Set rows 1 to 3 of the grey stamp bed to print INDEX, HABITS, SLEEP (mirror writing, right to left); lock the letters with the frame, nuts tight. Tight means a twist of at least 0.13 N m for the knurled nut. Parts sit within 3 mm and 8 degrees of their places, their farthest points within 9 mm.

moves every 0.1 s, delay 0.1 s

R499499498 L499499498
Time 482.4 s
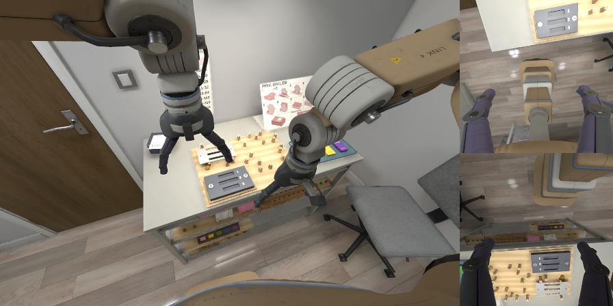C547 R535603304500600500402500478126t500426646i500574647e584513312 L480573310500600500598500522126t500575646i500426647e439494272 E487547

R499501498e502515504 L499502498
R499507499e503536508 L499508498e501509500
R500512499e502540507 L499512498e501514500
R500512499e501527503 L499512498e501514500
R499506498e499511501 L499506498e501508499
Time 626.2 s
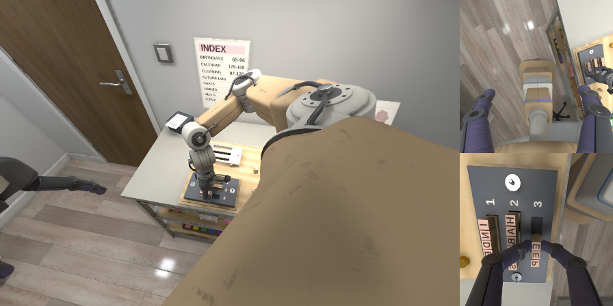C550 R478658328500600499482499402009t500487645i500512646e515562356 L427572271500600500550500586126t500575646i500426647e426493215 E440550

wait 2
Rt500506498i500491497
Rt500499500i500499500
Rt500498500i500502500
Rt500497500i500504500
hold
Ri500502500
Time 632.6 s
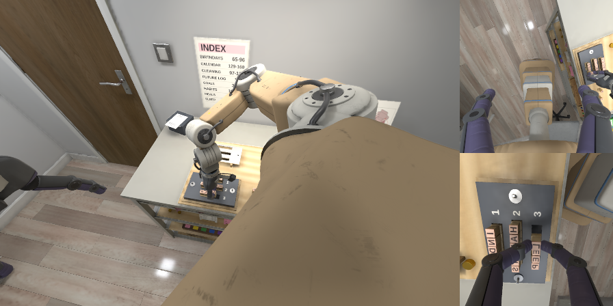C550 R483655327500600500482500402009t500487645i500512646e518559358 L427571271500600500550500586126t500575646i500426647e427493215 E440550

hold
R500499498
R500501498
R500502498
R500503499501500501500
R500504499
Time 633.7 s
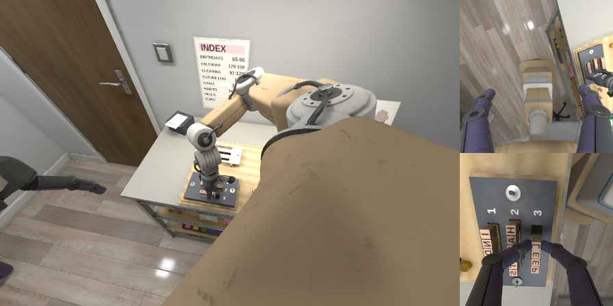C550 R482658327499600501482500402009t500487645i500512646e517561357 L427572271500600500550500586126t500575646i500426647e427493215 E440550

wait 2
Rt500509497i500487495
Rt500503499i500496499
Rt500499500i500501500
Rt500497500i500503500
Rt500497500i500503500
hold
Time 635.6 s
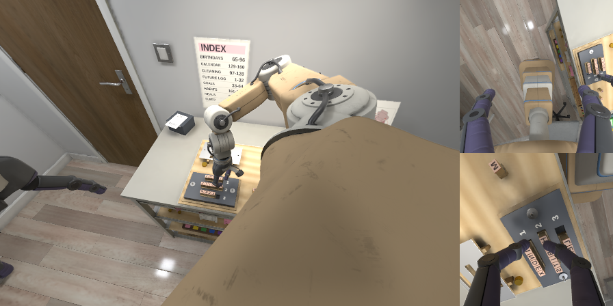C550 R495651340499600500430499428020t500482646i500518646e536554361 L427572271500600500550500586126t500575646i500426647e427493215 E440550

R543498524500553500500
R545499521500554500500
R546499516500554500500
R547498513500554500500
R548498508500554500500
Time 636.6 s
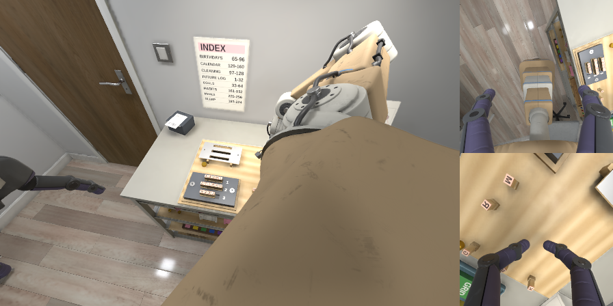C550 R545651355500600500468500595021t500481646i500518646e575534349 L427571271500600500550500586126t500575646i500426647e426493215 E440550

R550508485500550500500
R547507483500546500500
R534505487501533500500e510500491
R518502492501518500500e512504489
R508501495500508500500e510505491
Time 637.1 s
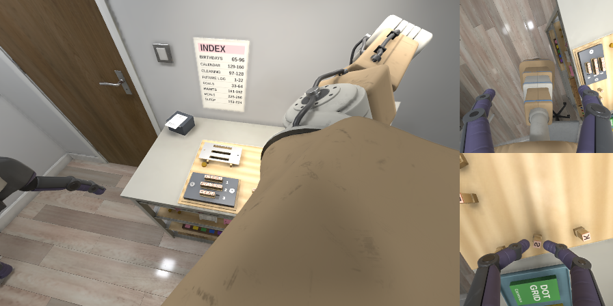C550 R570656348500600500551500586021t500481646i500518646e582531343 L426572271500600500550500586126t500575646i500426647e426493215 E440550

hold
hold
hold
hold
hold
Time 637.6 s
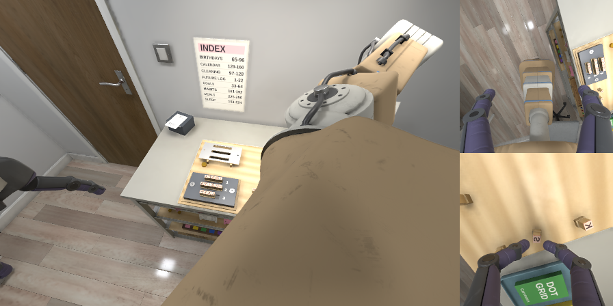C550 R572657347500600500557500582021t500481646i500518646e585532340 L426572271500600500550500586126t500575646i500426647e426493215 E440550

R500501499
R500504499
R500508499e497510504
R500509499e498511503
R500507499e498509503
R501504499e499506502
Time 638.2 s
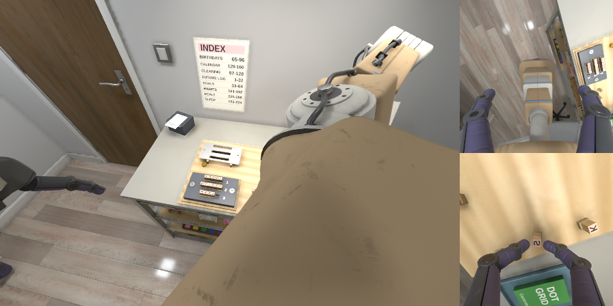C550 R572660348500600500556500583021t500481646i500518646e584535342 L426572271500600500550500586126t500575646i500426647e426493215 E440550

hold
hold
hold
Rt500504500i500496500
hold
R500499499t500504500i500496500
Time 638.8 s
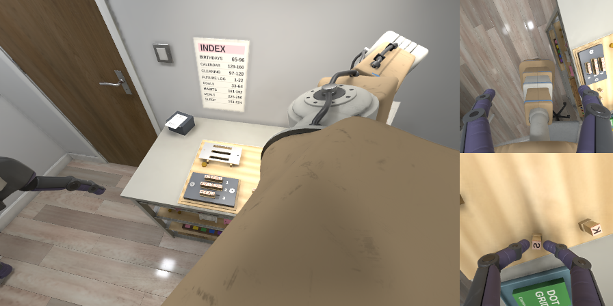C550 R572662348500600500556500583019t500482646i500518646e583537342 L426572271500600500550500586126t500575646i500426647e426493215 E440550

R500498499500499500500t500504500i500496500
R495492501500495500500t500504500i500496500
R488484503500488500500t500501500i500499500
R474471508500473500500t500504498i500492497
R460462512500459500500t500509496i500484493
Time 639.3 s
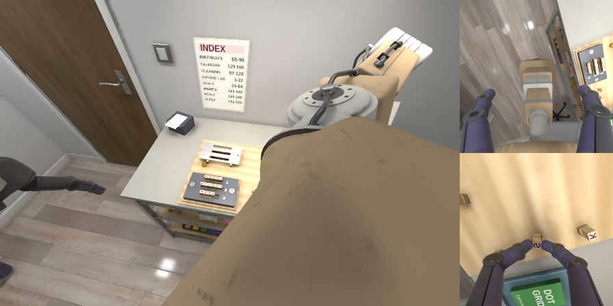C550 R569659349500600500549500587012t500487646i500515647e584535341 L426572271500600500550500586126t500575646i500426647e425493215 E440550

R453467512500451500500t500512494i500481491
R451478510500447500500
R450488507500445500500t500513495i500482492
R452496503500447500500t500512495
R453499498500447500500
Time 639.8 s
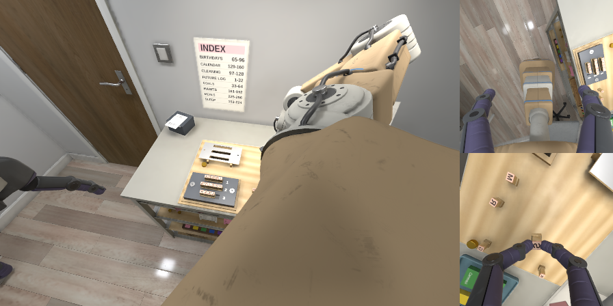C550 R545645355500600500461500592009t500488645i500513646e579532346 L426572271500600500550500586126t500575646i500426647e426493215 E440550

R453499493500446500500
R454498489500446500500
R455498486500447500500
R457499483500447500500
R458499478500446500500e460515514
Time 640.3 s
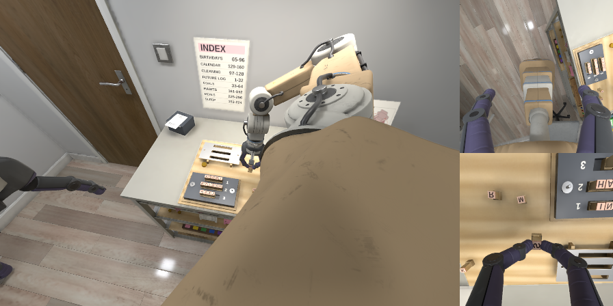C550 R519645352500600500401500516009t500488645i500513646e562543356 L427572271500600500550500586126t500575646i500426647e426493215 E440550

R459498474500446500500e454514511
R460498471501447500500e452512509
R461499465500446500500
R464501464500449500500
R470509467500457500500
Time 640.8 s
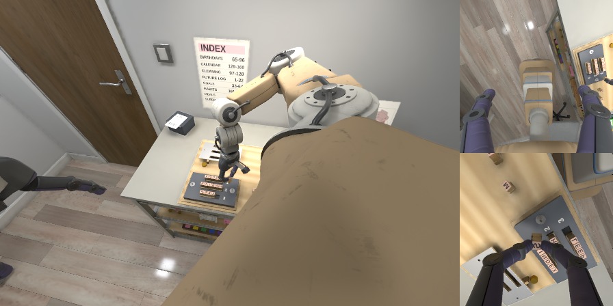C550 R497646338500600500435500424009t500488645i500513646e537551361 L427572271500600500550500586126t500575646i500426647e426493215 E440550

R478518473500467500500
R488519484500481500500
R496515493500493501500
R500507497500499501500
R501501498
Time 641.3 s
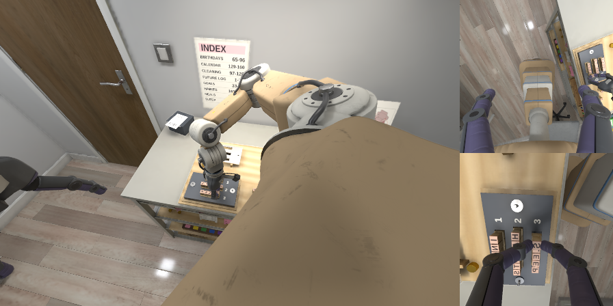C550 R487654327500600500482500402009t500488645i500513646e521560358 L427572271500600500550500586126t500575646i500426647e427493215 E440550

R501499499500500500500
R500498499
hold
hold
R499499499
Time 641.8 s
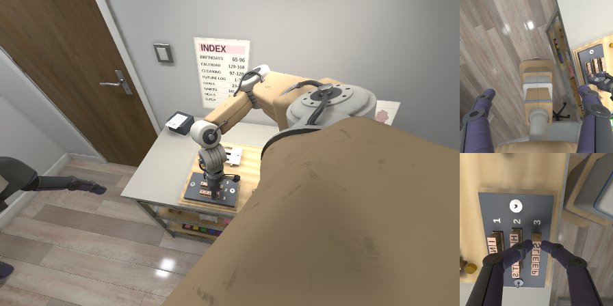C550 R487654327500600500482500402009t500488645i500513646e521560358 L427572271500600500550500586126t500575646i500426647e426493215 E440550

R498500499499499500500
R499500499
R500500499
R501502499
R501503499
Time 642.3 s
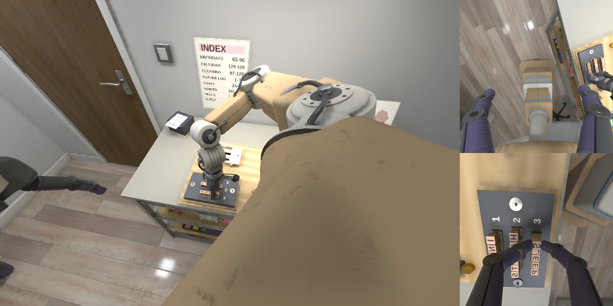C550 R486655327500600499483499402009t500488645i500513646e521560358 L427572271500600500550500586126t500575646i500426647e426493215 E440550

R500503498
R499503498
R499502499
R499501499
R500500499
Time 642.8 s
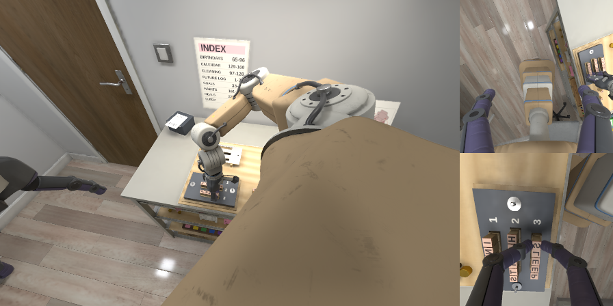C550 R486658327500600499483499402009t500488645i500513646e520561358 L427572271500600500550500586126t500575646i500426647e426493215 E440550

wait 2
Rt500506498i500491497
Rt500499500i500499500
Rt500498500i500502500
Rt500496500i500504500
hold
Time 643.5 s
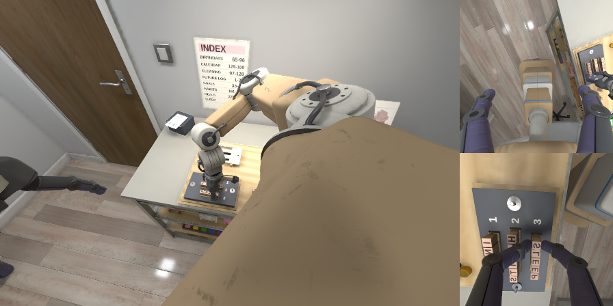C550 R486658327500600499483499402012t500486646i500514646e520561358 L427572271500600500550500586126t500575646i500426647e426493215 E440550

hold
Rt500498500
Ri500501500
R500496499
R500493499t500499500
R500489498
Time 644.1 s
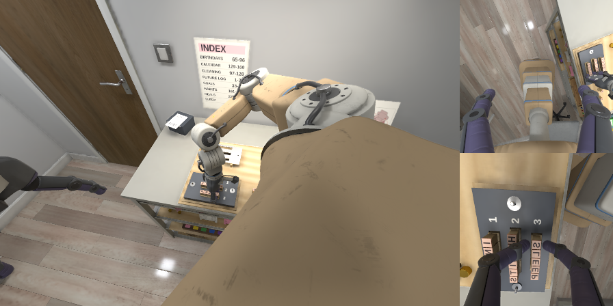C550 R486658327500600499483499402019t500482646i500517646e520561358 L427572271500600500550500586126t500575646i500426647e426493215 E440550

R500485499
R500485499
R501487499
R501491498
hold
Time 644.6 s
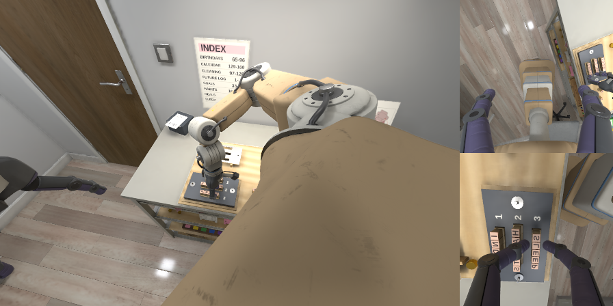C550 R485651327500600499483499402020t500481646i500518646e521558359 L427572271500600500550500586126t500575646i500426647e426493215 E440550

hold
hold
hold
R500498505t500494500i500507500
R501498515t500482500i500519500
R502498532500501500500t500471500i500530500
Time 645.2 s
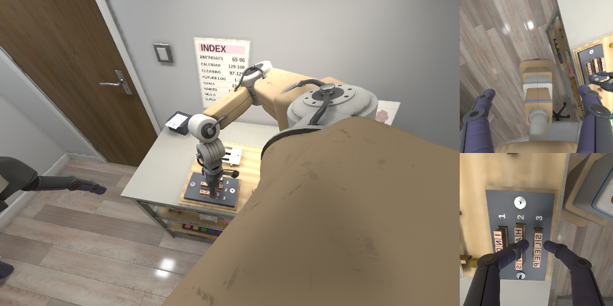C550 R486651329500600499483499402026t500478646i500521646e521557359 L427572271500600500550500586126t500575646i500426647e427493215 E440550

R503499549t500464500i500537500
R503499560t500465500i500537500e520486505
R503498562501501500500
R503500562
R503503563501501501500
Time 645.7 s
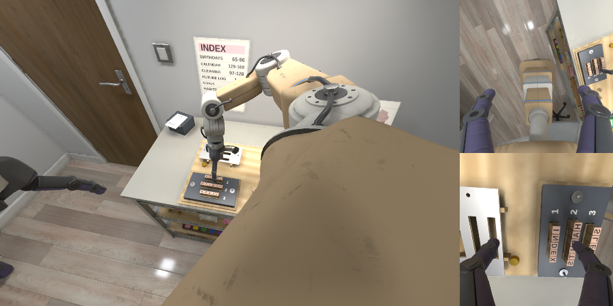C550 R487651358501600499481499402120t500431646i500568647e531551361 L427572271500600500550500586126t500575646i500426647e426493215 E440550

R503508560501501501500t500499500
R503512555502501500500
R503511539
R502507521
R501503507
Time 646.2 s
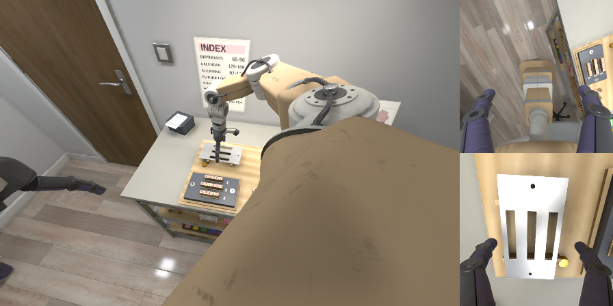C550 R489656386500600499479499402124t500430646i500570647e525554360 L427572271500600500550500586126t500575646i500426647e426493214 E440550

hold
R500498498
hold
hold
R501501498
R501505498
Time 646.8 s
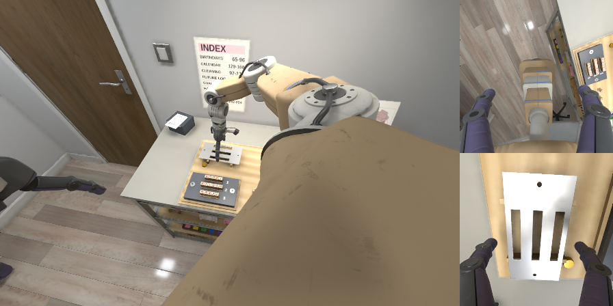C550 R488657388500600500480500402124t500430646i500570647e523555360 L427572271500600500550500586126t500575646i500426647e426493215 E440550

R501508498
R501509498500501500500
R500509498
R500506498
R501503498
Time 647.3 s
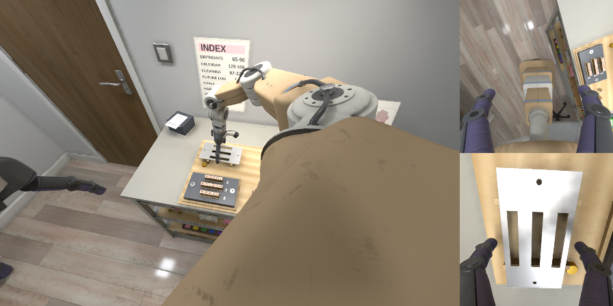C550 R488662388500600500479500402124t500430646i500570647e521558359 L427572271500600500550500586126t500575646i500426647e426493214 E440550

hold
hold
hold
Rt500506500i500496500
hold
Ri500496500
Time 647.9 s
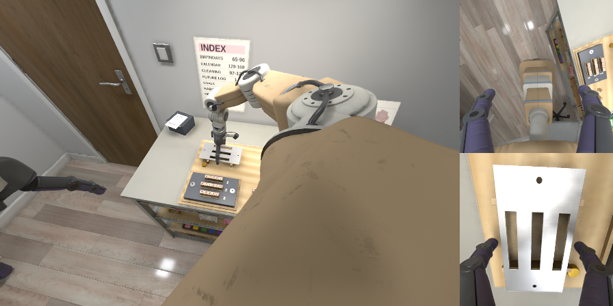C550 R488663388500600500479500402118t500433646i500568647e521559358 L427572271500600500550500586126t500575646i500426647e426493215 E440550

Rt500502500i500496500
Rt500502500i500496500
hold
Rt500503500i500500499
Rt500503501i500494501
Rt500512502i500479502
Rt500521502i500465501
R501495496t500524501i500463500
R500489493t500526501i500462499
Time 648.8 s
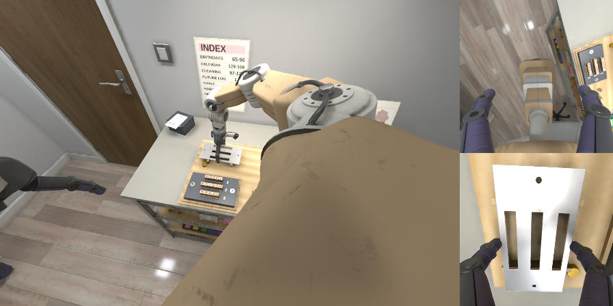C550 R488663388500600500479500402106t500438647i500560647e521559358 L427572271500600500550500586126t500575646i500426647e426493215 E440550

R498480486
R497471475
R496472466500499500500e516483505
R495484462e508492502
R494494461e501499500
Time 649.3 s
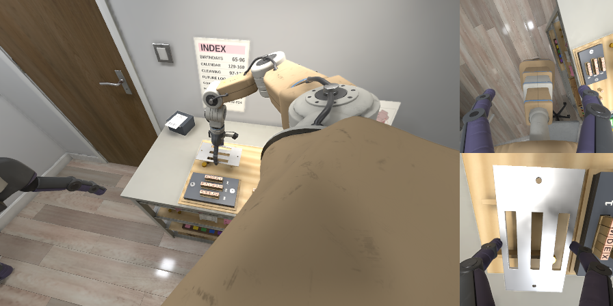C550 R487653376500600501480501402105t500438647i500560647e528552361 L427572271500600500550500586126t500575646i500426647e426493214 E440550

R494498461499499500500e497501500
R495498462
R495498461
R495498461
R494498460500499500500
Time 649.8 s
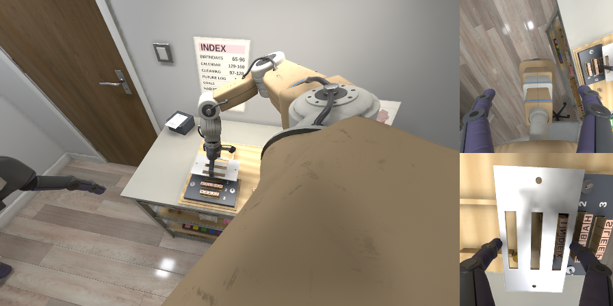C550 R483652355500600500480500402105t500438647i500560647e528552361 L427571271500600500550500586126t500575646i500426647e426493215 E440550

R495499463
R495501464
R496502471
R497501482499499500500
R499500491
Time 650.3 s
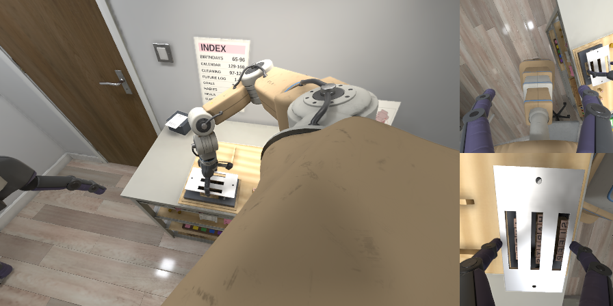C550 R480654338500600500481500402105t500438647i500560647e522556360 L427571271500600500550500586126t500575646i500426647e427493215 E440550

hold
hold
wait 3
R500498499
hold
hold
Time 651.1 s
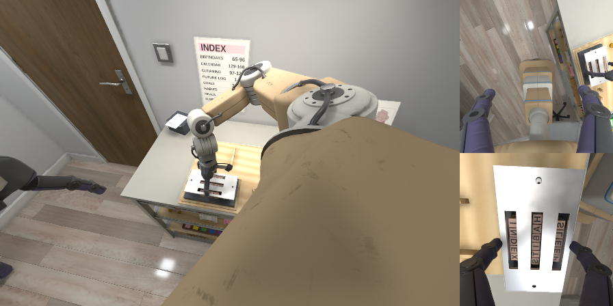C550 R480654337500600500482500402105t500438647i500560647e521557359 L427571271500600500550500586126t500575646i500426647e427493215 E440550

R500499499501501499500
R500500498
R500500498501500499500
R501500498
R501500499
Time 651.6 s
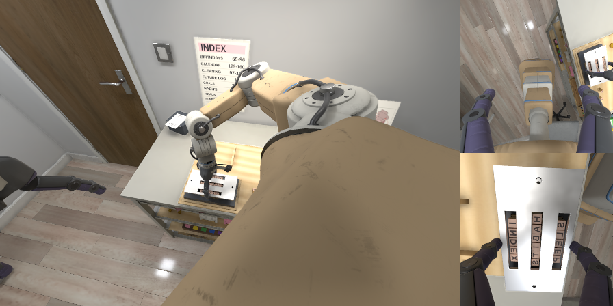C550 R480655337501600501481501402105t500438647i500560647e519558359 L427571271500600500550500586126t500575646i500426647e427493215 E440550

R501501499
R501501499
R500501498
R500500498
hold
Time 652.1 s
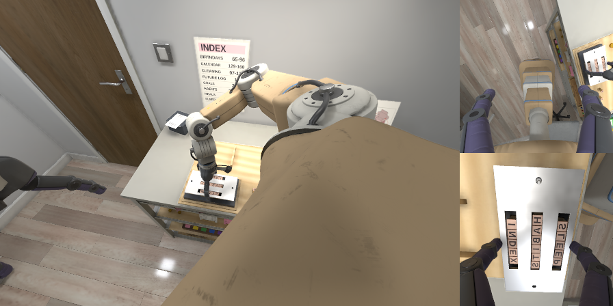C550 R480656337501600501481501402105t500438647i500560647e519559358 L427571271500600500550500586126t500575646i500426647e427493215 E440550

hold
R501499499500500501500
R501500498
R501502498500500501500
R501503499
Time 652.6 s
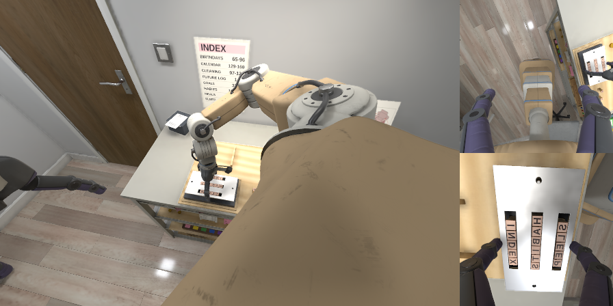C550 R480657337501600501481501402105t500438647i500560647e520559358 L427571271500600500550500586126t500575646i500426647e427493215 E440550

R500503499
R500502499
R501502498
R501501498
R500501499
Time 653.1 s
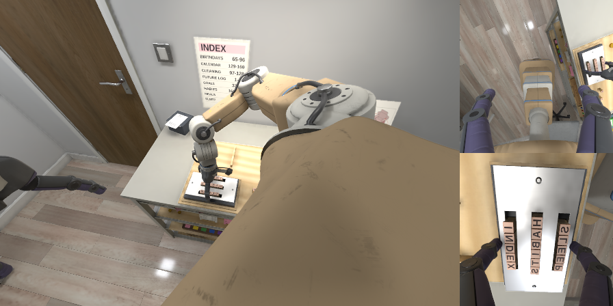C550 R480660337500600501481501402105t500438647i500560647e520560358 L427571271500600500550500586126t500575646i500426647e427493215 E440550

R500501499
hold
hold
hold
R501498499t500513501i500481501
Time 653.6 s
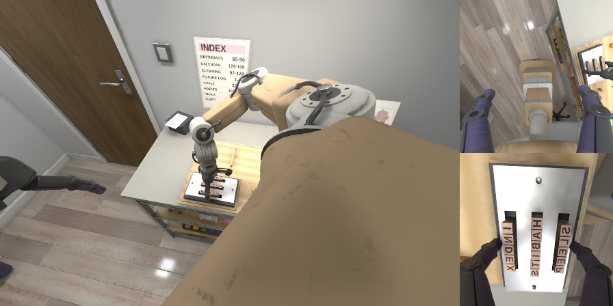C550 R480661337500600501481501402105t500438647i500560647e520561358 L427571271500600500550500586126t500575646i500426647e427493215 E440550

Rt500499500i500500501
Rt500498500i500502500
Rt500496500i500504500
Rt500497500i500503500
hold
Rt500499500
Ri500501500
R500497498
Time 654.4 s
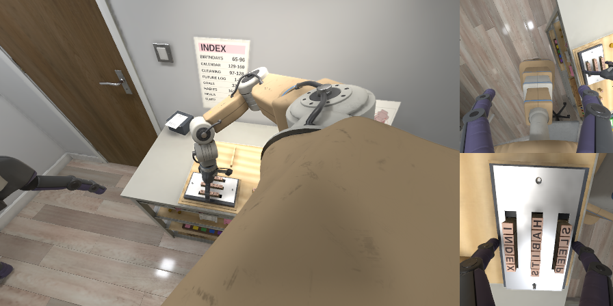C550 R480661337500600501481501402116t500433646i500565647e520561358 L427571271500600500550500586126t500575646i500426647e427493215 E440550

R500493498
R500488499
R501483499
R501483498
R500486499
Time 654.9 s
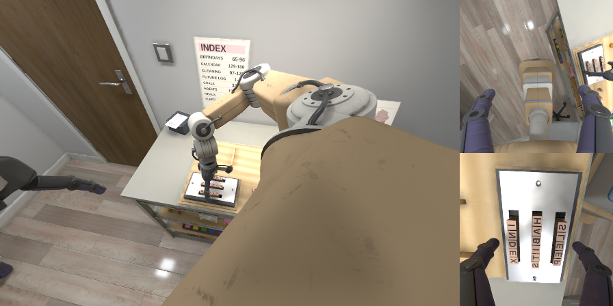C550 R480655337500600501481501402117t500433646i500566647e521559359 L427571271500600500550500586126t500575646i500426647e427493215 E440550

R500491499
hold
hold
hold
R500498500500498500500t500512500i500490500
R499498502500496500500
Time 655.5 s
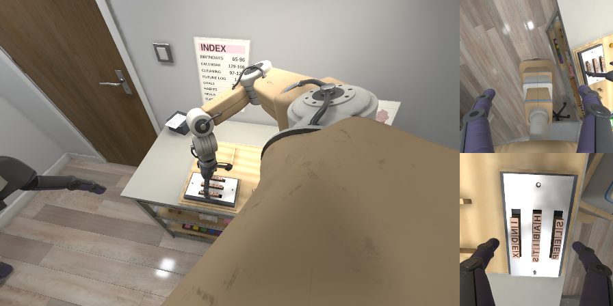C550 R480653337500600501481501402117t500433646i500566647e521557359 L427571271500600500550500586126t500575646i500426647e427493215 E440550

R498498506500491500500t500511499i500490499
R496499511500486500500t500506499i500490499
R495499514500483500500i500489500
R496498514500482500500t500504500i500488500
R495498514500482500500t500506500i500488500e496493501
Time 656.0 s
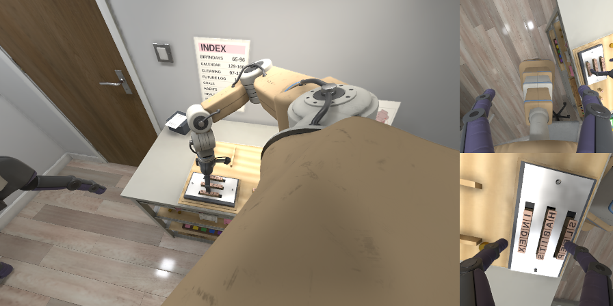C550 R478653342500600500501500400087t500447646i500550647e521556360 L427571271500600500550500586126t500575646i500426647e427493215 E440550

R495498514501483500500t500508500i500488500
R495498514501482500500t500508500i500488500
R495498514500482500500t500508500i500488500
R495498514500482500500t500507500i500488500
R495498514500482500500t500511500i500495500
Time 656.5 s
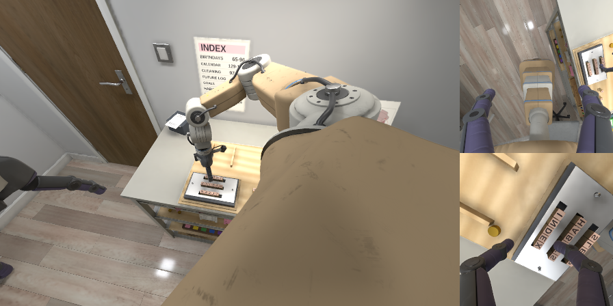C550 R475653351500600500534500406059t500458646i500533647e519553360 L427572271500600500550500586126t500575646i500426647e427493215 E440550

R495498513500482500500t500512500i500495500
R495499514500482501500t500512500
R495498514501482501500t500501500i500493499
R495498514501482500500t500507498i500484495
R495500514500482500500t500503500i500496499
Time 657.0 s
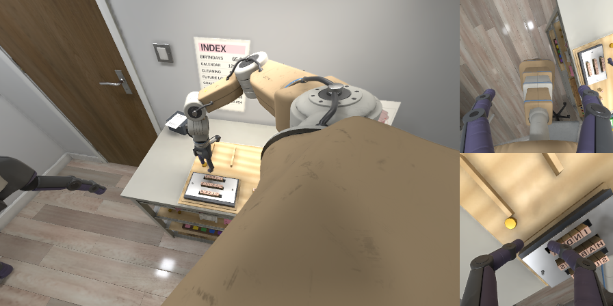C550 R472653359500600500564500423036t500472646i500525647e517552360 L427571271500600500550500586126t500575646i500426647e427493215 E440550

R495503514500482500500t500511498i500490497
R495507514501482500500t500500501i500509502
R495511514501482500500i500508502
R495512513500483501500
R496511511500485500500
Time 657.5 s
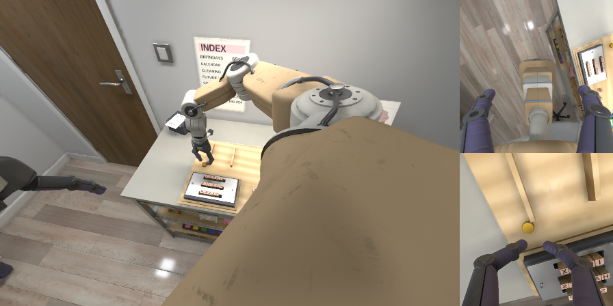C550 R469657369500600500588500453030t500476646i500522646e510554357 L427571271500600500550500586126t500575646i500426647e427493215 E440550

R498508507501489500500
R499505503501494501500
R500501501
R500499499500499500500
R501498498
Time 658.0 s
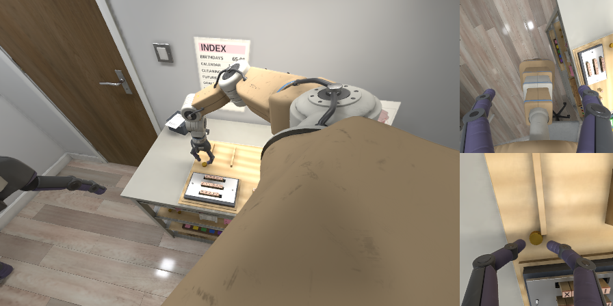C550 R468661372500600500594500466033t500475646i500524646e507556356 L427571271500600500550500586126t500575646i500426647e427493215 E440550

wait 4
R501498498
hold
hold
R501501498
R501505498
R501509498
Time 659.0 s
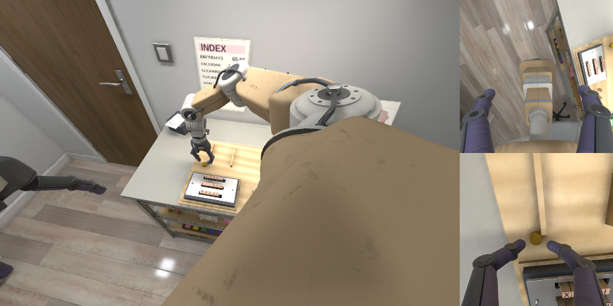C550 R468662372500600500594500466033t500475646i500524646e507556355 L427571271500600500550500586126t500575646i500426647e427493215 E440550

R501510498
R500507498
R501504498
R501501498
hold
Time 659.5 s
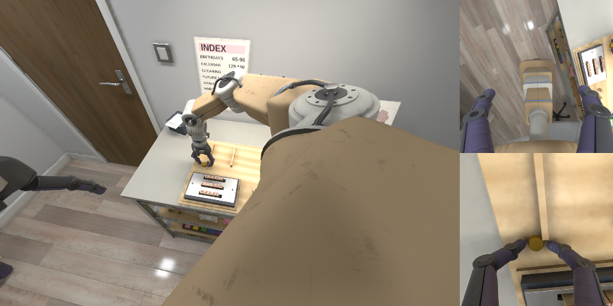C550 R468667372500600500594500466033t500475646i500524646e505560353 L427571271500600500550500586126t500575646i500426647e427493215 E440550

hold
Rt500505500i500496500
hold
Ri500496500
Rt500505500i500496500
Ri500496500
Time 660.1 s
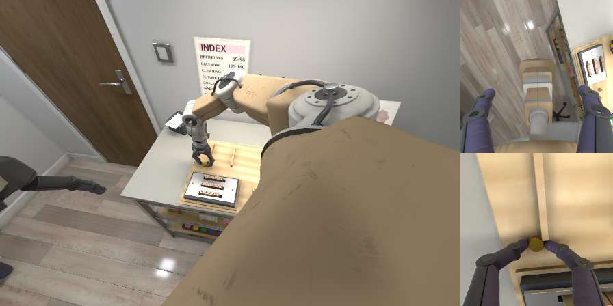C550 R468667372500600500594500466025t500480646i500521646e505560353 L427571271500600500550500586126t500575646i500426647e427493215 E440550

Rt500505500i500496500
Rt500502499i500496499
Rt500505498i500491497
Rt500508497i500486495
Rt500508497i500487495
Rt500509497i500487496
R500492496501496500500
